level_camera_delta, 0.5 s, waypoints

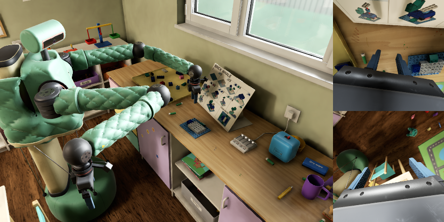R -303 755 554, 0 100 0, 24 0 -97, 110. L 161 904 1391, 1 100 0, 23 0 -97, 43. Camera 1712, -2 58 81, 100 3 0

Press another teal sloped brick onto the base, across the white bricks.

R500499500 L498501694500539501500
